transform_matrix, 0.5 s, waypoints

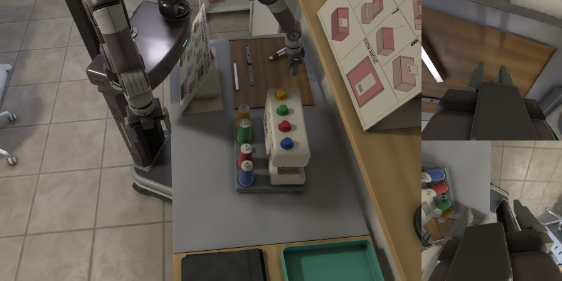R 247 -363 373, 0 0 -100, -77 -64 0, 94. L 537 352 64, 13 4 -99, 48 -88 3, 35. Base. Camera 683 -830 1226, -25 49 -83, 92 39 -5
right matrix: 0.641 -0.768 0.005 0.247 -0.768 -0.641 0.001 -0.363 0.002 -0.004 -1.000 0.373; gripper: 0.094
left matrix: 0.866 0.483 0.131 0.537 0.482 -0.875 0.044 0.352 0.136 0.025 -0.990 0.064; gripper: 0.035
base: 0.000 0.000 0.000

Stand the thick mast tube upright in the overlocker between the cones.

right matrix: 0.641 -0.768 0.004 0.247 -0.768 -0.641 0.001 -0.363 0.002 -0.004 -1.000 0.373
left matrix: 0.792 0.516 0.326 0.529 0.503 -0.854 0.131 0.384 0.345 0.060 -0.936 0.039
